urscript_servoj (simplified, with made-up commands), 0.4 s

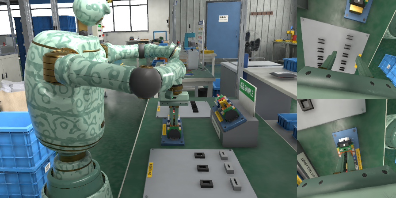R joints 96 27 -90 105 -130 107 135, 472 -80 68, 0 0 -100, -100 1 0, 6. L joints 100 55 -88 112 126 -111 3, 477 253 111, 0 0 -100, -100 1 0, 60. Torso joints 245. Base. Camera 445 -1066 427, -7 96 -26, 100 7 -3
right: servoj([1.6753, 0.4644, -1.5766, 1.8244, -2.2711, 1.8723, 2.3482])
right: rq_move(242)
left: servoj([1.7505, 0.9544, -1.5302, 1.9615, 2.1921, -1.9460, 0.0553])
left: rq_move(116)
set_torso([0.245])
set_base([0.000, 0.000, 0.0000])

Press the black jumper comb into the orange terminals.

right: servoj([1.6668, 0.4660, -1.5805, 1.8271, -2.2777, 1.8645, 2.3537])
right: rq_move(211)
left: servoj([1.7519, 0.9532, -1.5301, 1.9597, 2.1939, -1.9473, 0.0553])
set_base([0.000, 0.000, -0.0004])
